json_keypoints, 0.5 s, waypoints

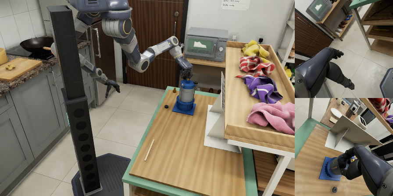R 574 -81 1029, 0 0 -100, 47 -88 0, 18, tips 7 30 123, 25 62 125, 6 64 125, -10 42 56, -22 42 51. L 191 289 797, 0 0 -100, -96 -29 0, 96, tips 15 12 123, 21 -106 124, 4 -106 125, -13 -107 122, -28 -104 102. Base. Camera -230 -1092 1655, 39 75 -53, 89 -45 2
{"right": {"points": [574.2, -80.2, 1148.8, 565.3, -63.7, 1028.7, 583.2, -97.5, 1028.8], "thumb": [7.2, 29.9, 123.1], "index": [24.8, 62.0, 125.3], "middle": [6.2, 64.4, 125.1], "ring": [-10.1, 42.5, 56.0], "little": [-21.8, 41.6, 50.7]}, "left": {"points": [191.1, 289.7, 916.7, 135.6, 272.4, 796.8, 246.4, 306.5, 796.6], "thumb": [15.0, 12.0, 123.1], "index": [21.1, -105.7, 124.2], "middle": [4.0, -106.2, 125.3], "ring": [-12.6, -106.9, 121.5], "little": [-28.2, -104.4, 102.2]}, "base": [0.0, 0.0, 0.000]}

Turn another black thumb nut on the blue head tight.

{"right": {"points": [573.6, -80.0, 1149.5, 560.7, -57.1, 1029.4, 586.4, -103.9, 1029.6], "thumb": [12.6, 22.7, 124.2], "index": [23.7, 71.3, 125.4], "middle": [5.9, 70.2, 125.1], "ring": [-10.1, 41.5, 60.0], "little": [-21.8, 40.6, 53.7]}, "left": {"points": [191.0, 289.6, 916.7, 135.6, 272.4, 796.7, 246.5, 306.5, 796.7]}, "base": [0.1, 0.1, 0.000]}
